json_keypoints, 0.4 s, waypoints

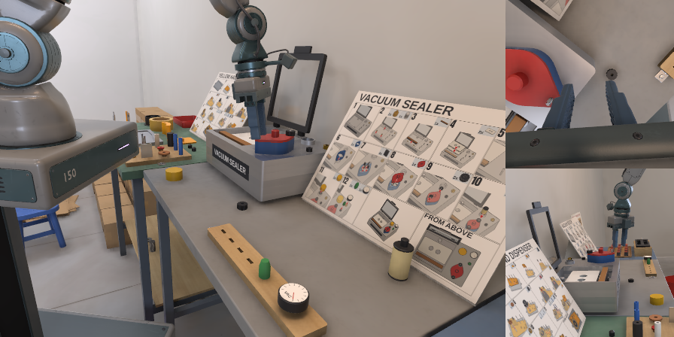R 490 150 175, 16 -3 -99, -20 -98 -1, 36. Camera 559 -583 337, -10 94 -32, 99 12 3
{"arm": {"points": [471.2, 152.6, 293.3, 495.6, 177.0, 175.0, 484.3, 122.0, 174.7]}}

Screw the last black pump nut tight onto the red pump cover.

{"arm": {"points": [437.8, 103.4, 205.2, 454.5, 138.7, 88.4, 471.0, 85.1, 88.0]}}
